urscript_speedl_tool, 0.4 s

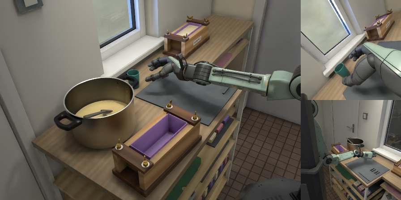R -24 617 1024, -90 41 13, 14 -1 99, 79, tips 19 7 149, 31 105 150, 8 105 150, -13 49 80. Base. Camera 703, -3 60 80, 100 4 0

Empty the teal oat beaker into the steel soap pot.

speedl(in_tool([-0.025, 0.032, 0.052, -0.08, 0.17, 0.05]), a=5)
rq_move(80)
set_thumb([0.000, 0.000, 0.000])
set_index([0.000, 0.000, 0.000])
set_middle([0.000, 0.000, 0.000])
set_ring([0.000, 0.000, 0.000])
set_base([0.000, 0.000, 0.000])
